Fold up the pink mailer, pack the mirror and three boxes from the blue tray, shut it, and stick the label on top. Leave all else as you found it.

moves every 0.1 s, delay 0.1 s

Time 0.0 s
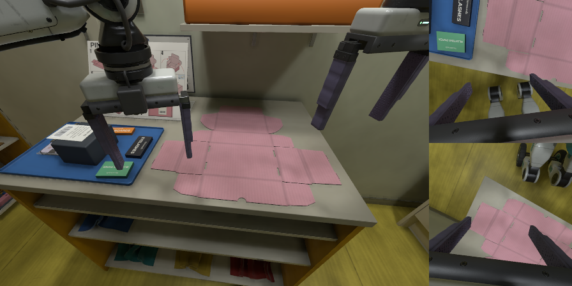C539 R566545323500600500403500477128e613489265 L469564316500600500597500523128e409509273 E486539

hold
E510502
E535507
E566514
E591519
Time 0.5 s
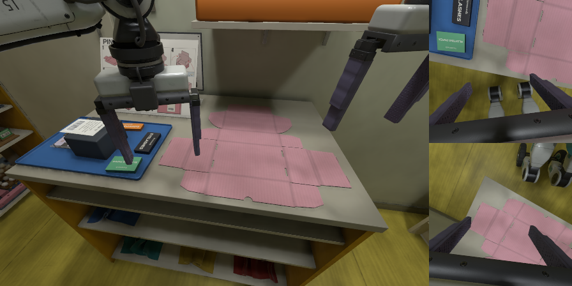C540 R573544317500600500401500485128e615489256 L476564319500600500599500515128e413508281 E491540

E597520
E581517
E551511
hold
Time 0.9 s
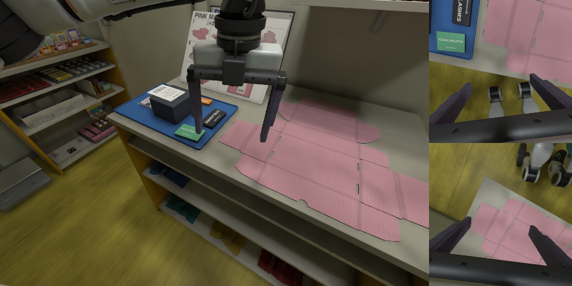C544 R599543287500600500402500520128e618487215 L509562322500600500598500480128e436507309 E511544

hold
hold
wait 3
R500499500 L500499500
R500494500e500494500 L500494500e500494500
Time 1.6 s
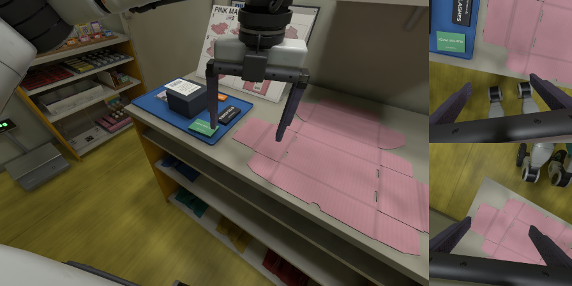C545 R604542278500600500404500528128e616487205 L517562321500600500596500472128e443506314 E516545

R500486500e500486500 L500486500e500486500
R500480500e500480500 L500480500e500480500
R500479500e500479500 L500479500e500479500
R500482500e501481500 L500482500e500481500
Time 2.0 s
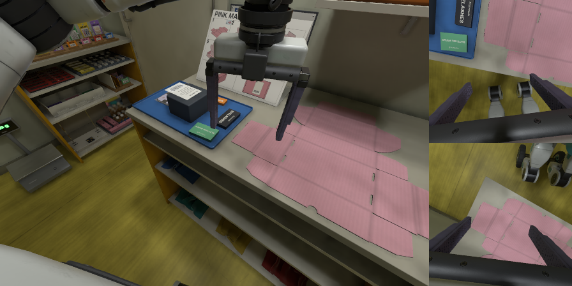C545 R604542278500600500404500528128e616486205 L517561321500600500596500472128e443506314 E516545

R500489500e501488500 L500490500e500488500
R500497500
L500500500
hold
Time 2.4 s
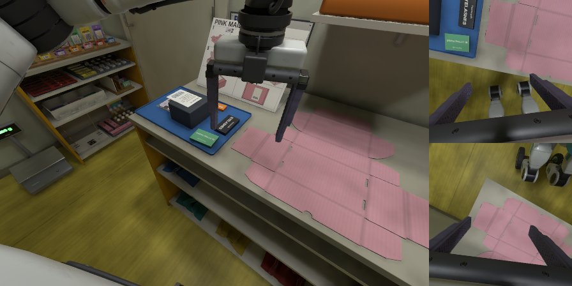C545 R604543278500600500404500528128e616487205 L517562321500600500596500472128e443506314 E516545

hold
hold
B501500495
B503500481
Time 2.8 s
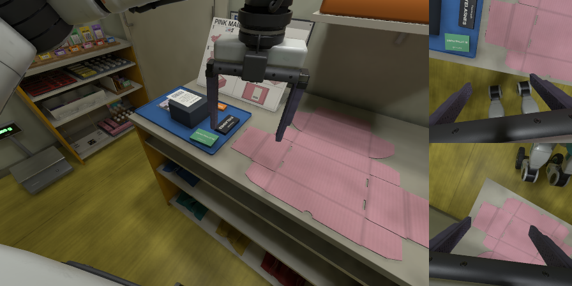C545 R604542278500600500404500528128e616487205 L517562321500600500596500472128e443506314 E516545

B506500463
R501501499 B509500450
L502500500 B510499446
L501500500 B508499451
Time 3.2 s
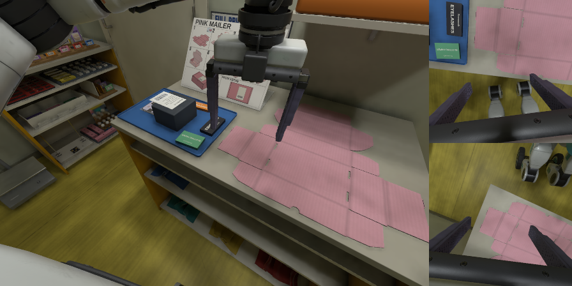C545 R604542278500600500404500528128e616487205 L517562321500600500596500472128e443506314 E516545

B506500464
B503500483
R499499501 L498500501
hold
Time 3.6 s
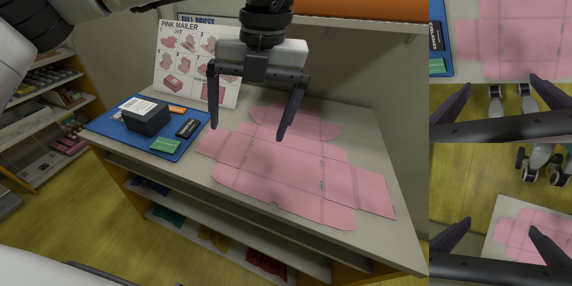C545 R604543278500600500404500528128e616487205 L517562321500600500596500472128e443506314 E516545

hold
hold
L502504503498501491460
L503507506495503483460
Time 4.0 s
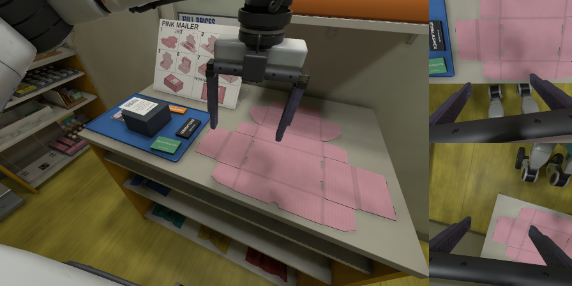C545 R604542278500600500404500528128e616487205 L517562321500600500596500472128e443506314 E516545

L502508508494503479460
L503507507494503479460
L503506507494504480460
L503506507494504480460
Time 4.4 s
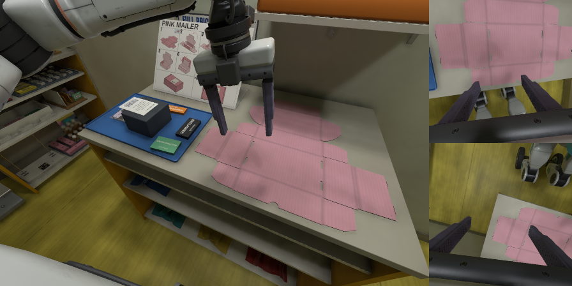C545 R604542278500600500404500528128e616487205 L518565324529595491590470469088e427517316 E516545

L503506507494503479471
L503506507494503479500
L503505507494503480500
L502504507494503480500e480529492
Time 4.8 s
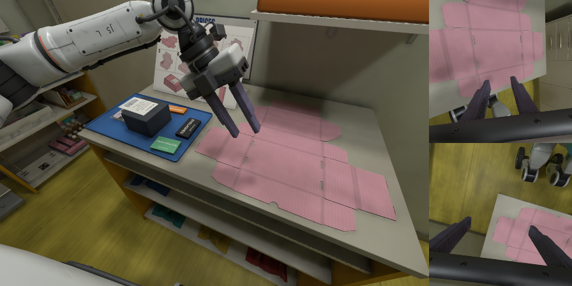C545 R604542278500600500404500528128e616487205 L519567327553583482577444468045e413531315 E516545

L501504507494503480500e482528491
L501504507494503479500e486530491
L501504507494503479500e491531492
L501503508495503480500
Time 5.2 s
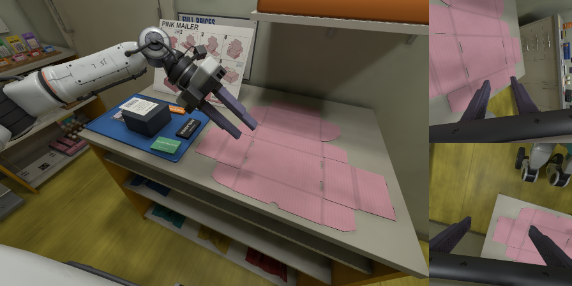C545 R604543278500600500404500528128e616487205 L520569330577557471551418472045e406544311 E516545

L500503508495503480500
L500503506495503481500e505534493
L500502504497502488500e506524495
hold
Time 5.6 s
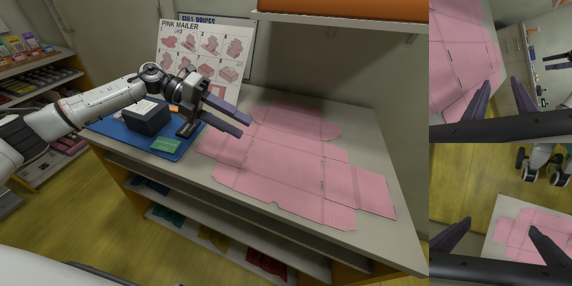C545 R604542278500600500404500528128e616487205 L520571334588529463522405478045e405558308 E516545

hold
hold
hold
R501500500500501500500
R504501499501504500500
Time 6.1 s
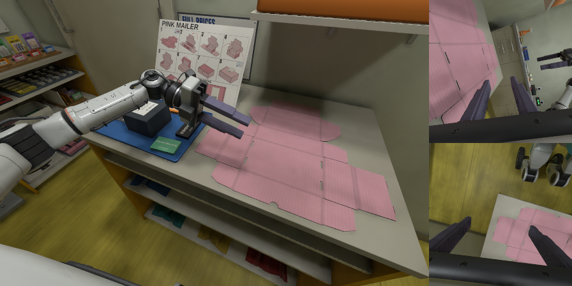C545 R604543278500600500404500528128e616487205 L520571334589526463519404478045e406561308 E516545

R508502497501507501500
R512504495502511501500
R516506495502515501500
R518507493503518501500e510516487
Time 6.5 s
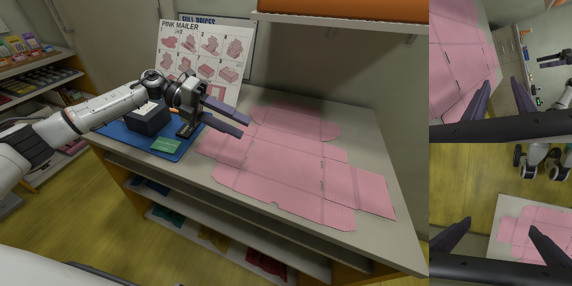C545 R607544277499600502408498539128e617489202 L520571334589526463519404478045e406561307 E516545

R520510492503522502500e512521485
R521513491503524503500e511522484
R521517491503526504500e512526485
R520521492502529505500e512529484
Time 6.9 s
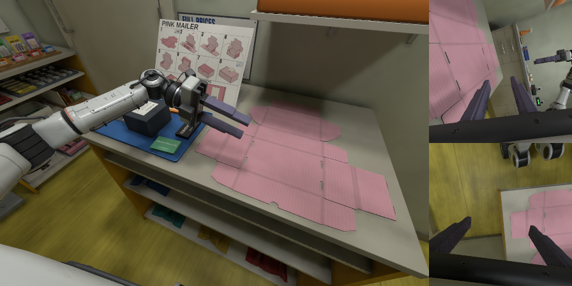C545 R616548274497600507425493566128e622497196 L520571334589526463519404478045e406560308 E516545

R518524494502530506500e512533487
R515527496502531507500
R511531499501532509500
R505534503500532509500
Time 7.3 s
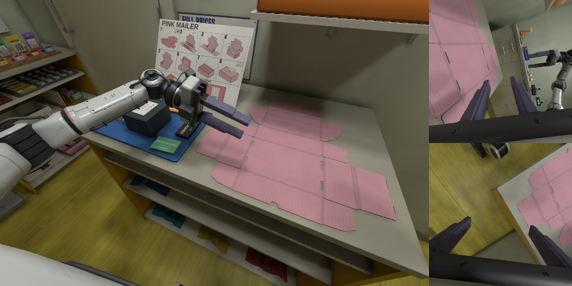C545 R624558271492599514463485592128e628512189 L520571334589526463519404478045e406560308 E516545

R499535507500531510500
R493535513499530510500e507549506
R487535518498529511500e505545513
R481534522498528511500e502546517
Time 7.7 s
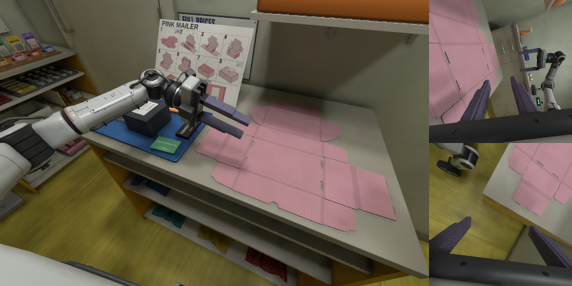C545 R623574274484597519513482598128e631533190 L520571334589526463519404478045e406561308 E516545

R475530529498526510500e500545524
R469526533498525510500e498540530
R465521537499524509500
R462518540499522508500
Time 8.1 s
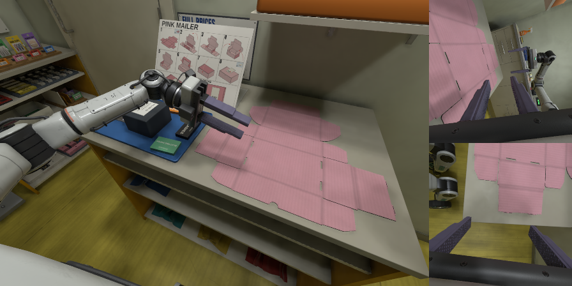C545 R613588286478594524553491584128e632552201 L520571334589526463519404478045e406560308 E516545

R460514542500520507500
R459511544501519506500
R458506545502519505500
R457502544503517504500e484513542
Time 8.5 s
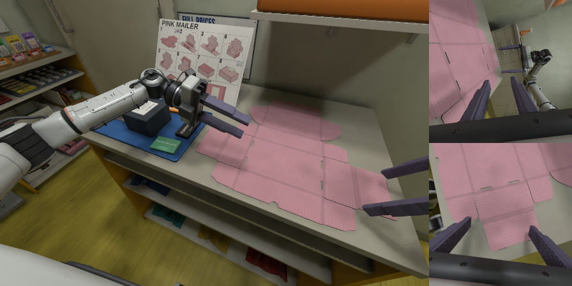C545 R595594305476592531577499564128e627565219 L520571334589526463519404478045e406560308 E516545

R457498542504515503500e483508539
R458494539505514503500e482505537
R459492535506512503500e482503534
R462491530506510503500e483502530
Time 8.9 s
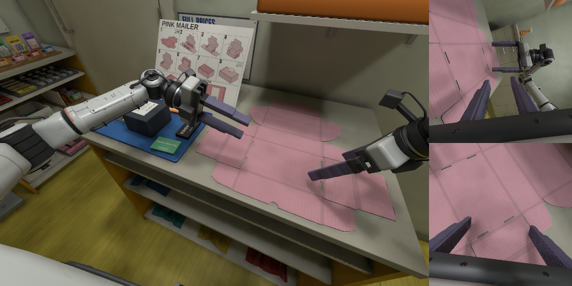C545 R576594324480589541590500544128e619570238 L520571334589526463519404478045e406561308 E516545

R466490526506509502500e484500526
R470489521506507502500e486498521
R475490516505505502500e489498516
R480492511504504502500e491498513
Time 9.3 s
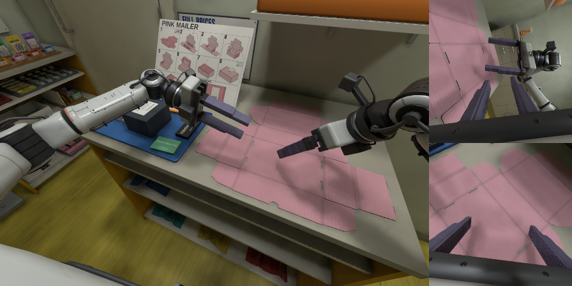C545 R561589336484585551595500531128e612569250 L520571334589526463519404478045e406560308 E516545

R486494508503502501500e494498509
R492497505502501500500
hold
R500500500
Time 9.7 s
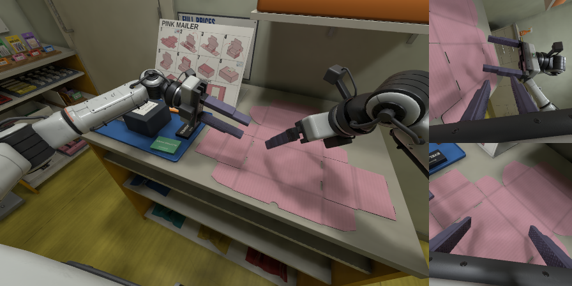C545 R554587340485582555596500527128e609568255 L520571334589526463519404478045e406560308 E516545

hold
hold
R500515499 L492507481495496498500e482515483
R499530498500500501500 L485513463490492497500e465527465
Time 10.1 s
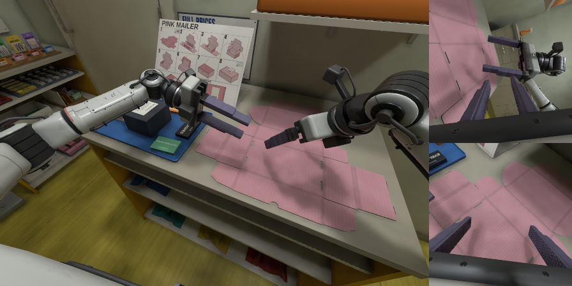C545 R554587340485582555596500527128e609568255 L520571333589525463519404479045e406561307 E516545

R498532498 L482515456489491497500e460525457
R500527499 L482515457489491496500e464520454
R500522499 L482515458489492496500e468518452
R500517499 L483515459490492497500e471510453
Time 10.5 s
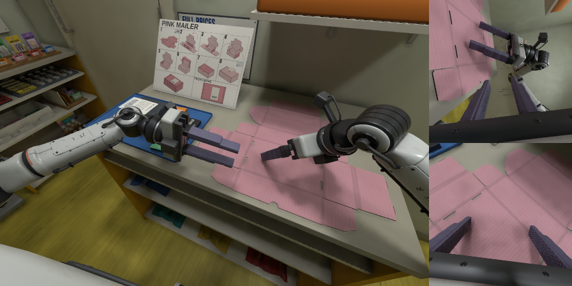C545 R554601339484582555596501527128e609574250 L512578314595515473516401498045e390571290 E516545

R497512493 L485515463491493497500
R494512485 L487514468491494497500
R490513477 L488516471492495498500e483499464
R488513472 L489524474494496498500e494517457
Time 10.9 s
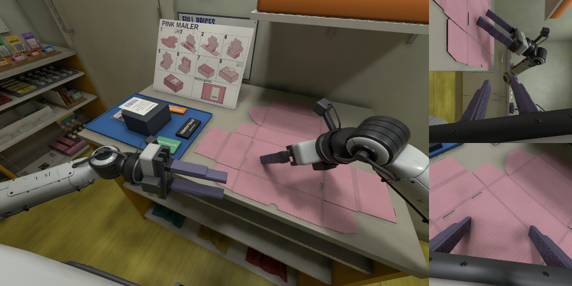C545 R553601337484580558597500526128e610576247 L505584299598509482511401513045e378571271 E516545

R488513471 L491533478495497498500e504530451
R487513470 L493542485497498499500e516539452
R488513471 L496543491e525541458
R492513480 L499527496e519525476
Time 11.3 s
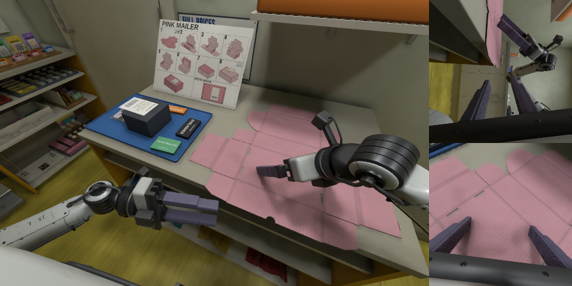C545 R548601327485579559597500525127e611578244 L501599290599505487508402518045e379583251 E516545

L500509499499500501500e506507493
hold
hold
hold
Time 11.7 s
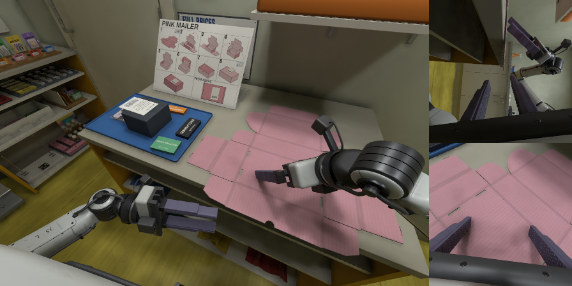C545 R547601325485580559597500526128e611579243 L501604290599506487508402519045e384589244 E516545

R497512491
R492512481
R489513473496498499500
R491513478
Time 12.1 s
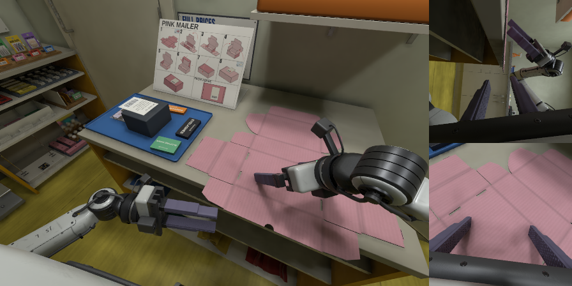C545 R545601321484580559597500526127e611579242 L501604290599506487508402519045e384589245 E516545

hold
hold
hold
R498493494 L513500503501500500500e513513500
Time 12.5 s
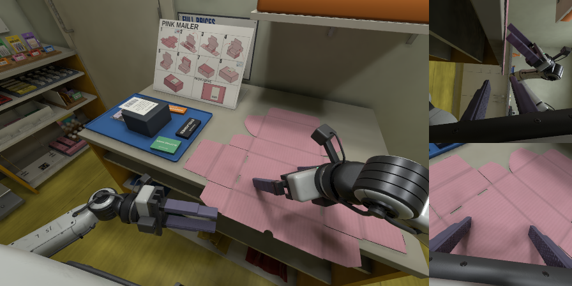C545 R544601318484579559597500526127e611580241 L501604290599506487508402519045e384589245 E516545

R500474493495499500460 L525499505501500499500e522521505
R512465496497501506460 L529499506501500499500e522518511
R525472493496502512460 L528499506502500500500
R540483489495503518500 L527499505503500499500
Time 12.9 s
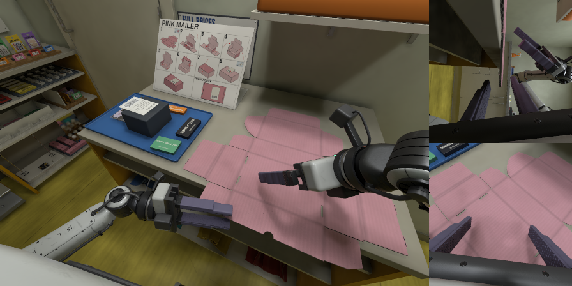C545 R548591315479581554596507526116e613575244 L512603292599505486507402518045e391596247 E516545

R549491487494505523460 L524499505504500498460
R553493486494505525500e525489430 L515499502503499499460
R554492486494505525500e516487438 L505500501501499500460
R554491486494506525500e508489450
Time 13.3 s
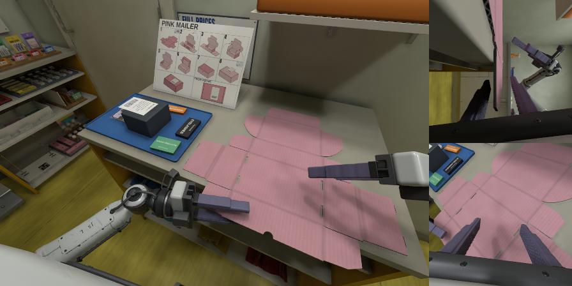C545 R569586310455574550589542517088e625570218 L520603293599504487505401513042e398600251 E516545

R554490486494506525500 L499496500500501500469
R554491486493505525500 L498478499496502502500
R552492487493505525500 L497458497492503504500
R541493490493505525500 L498448496491504505500
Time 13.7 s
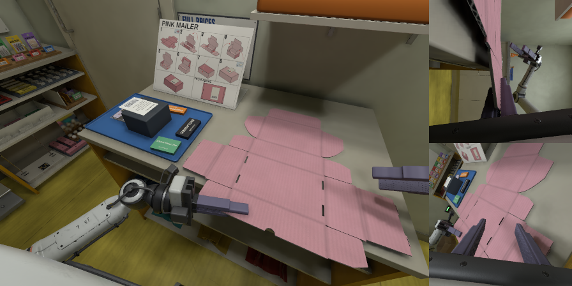C545 R594582303434557548567574505066e627567201 L519596293599505485508402517003e396599253 E516545

R528495494493504525500 L498447496490505505500
R511498500493504525500 L497447497490504504500
R497500505493505525500 L497446496490504504500
R491501506493505525500 L497446496490504504500
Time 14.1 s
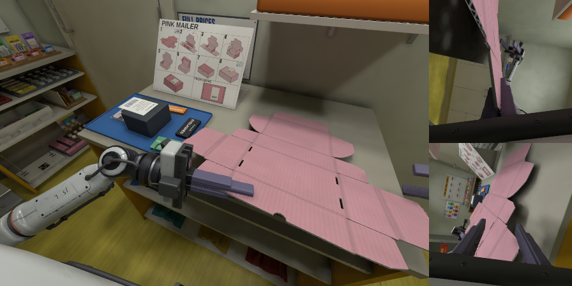C545 R604579302420533550534594493066e625571202 L518572291597511478517406530003e391589269 E516545

R492501507494505524500 L498451497491504504500
R494500507494505524500e486522503 L499470498
R495500506494504523500 L500490499
R496500504496502514500 L500499500499500499500
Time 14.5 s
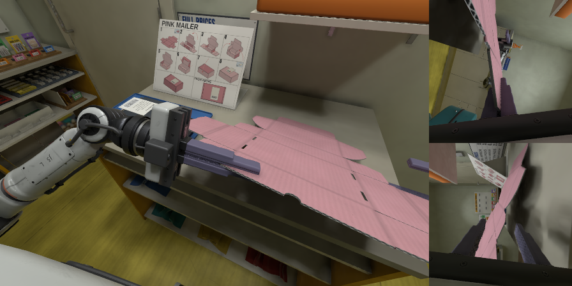C545 R601579304416509554500599484066e620580203 L517556290595514472524410537003e392581283 E516545

hold
R500500500500500500500
L500500500
R498500501
R486500508500498501500
